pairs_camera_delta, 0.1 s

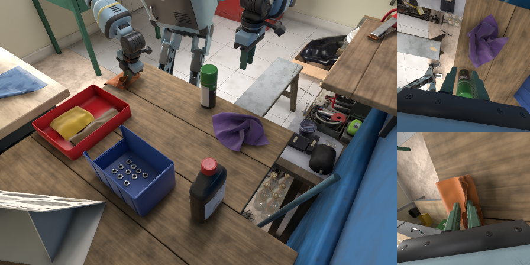R -316 -253 1183, -32 42 85, 73 68 -6, 15. L 159 -233 888, 1 66 75, -60 60 -53, 31. Base. Camera 750, -1 -66 -75

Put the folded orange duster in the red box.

R: position x=+0 y=-3 z=-3 rotation rx=+0.1 ry=+0.0 rz=+0.0 | L: position x=+0 y=+0 z=+0 | base forward=+0 left=+0 turn_left=+0.0
